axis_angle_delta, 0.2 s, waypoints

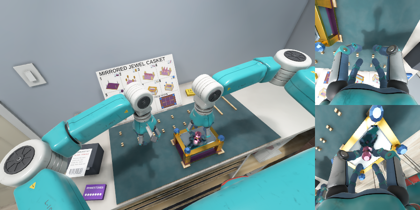R 374 -42 131, 2 -2 -100, -100 1 -2, 37, tips 0 -25 123, 25 0 123, 0 25 123, -26 0 123. L 425 159 134, 0 0 -100, -77 64 0, 38, tips 0 25 123, 26 0 123, 0 -26 123, -26 0 123. Base. Camera 93 191 611, 71 -19 -68, -33 -94 -9

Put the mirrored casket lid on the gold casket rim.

right position: 0.0 -3.0 2.1; gripper: 3.7; thumb: 0.0 0.0 0.0; index: 0.1 0.0 0.0; middle: 0.0 0.1 0.0; ring: 0.0 0.0 0.0
left position: 0.0 0.0 0.0; gripper: 3.8; thumb: 0.0 -0.1 0.0; index: 0.0 0.0 -0.1; middle: 0.0 0.0 -0.1; ring: 0.0 0.0 -0.1
base: 0.1 0.0 0.0
